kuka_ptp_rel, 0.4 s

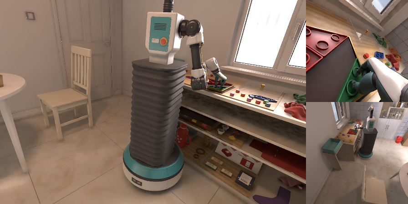R joints -11 18 121 -17 -92 64, 337 -385 838, 1 -1 -100, 49 -87 1, 6, tips 15 33 124, 15 62 126, 7 45 64, -10 42 57, -22 41 52. Torso joints 360. Base. Camera -1063 -486 1215, 82 41 -40, 48 -88 7

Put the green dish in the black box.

PTP_REL {A1 0.27, A2 0.36, A3 0.81, A4 0.35, A5 -1.05, A6 -0.19}
GRIP(14.3)
SET_thumb({thumb_x 0.0, thumb_y -15.8, thumb_z 2.8})
SET_index({index_x -1.3, index_y 14.8, index_z 2.3})
